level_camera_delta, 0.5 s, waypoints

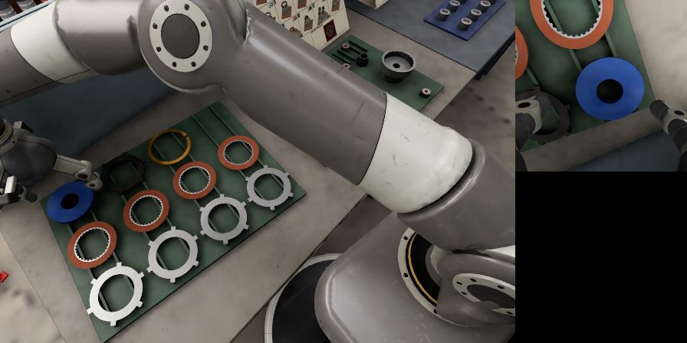R -435 584 301, 1 100 -1, -98 1 -19, 118, tips 0 -72 176, 30 125 157, 0 69 178, -30 125 157. Base. Camera 670, -2 86 50, 100 2 0

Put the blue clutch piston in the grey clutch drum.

R480516495501501501501t500500500i500501500m500500500r500501500 B500500500
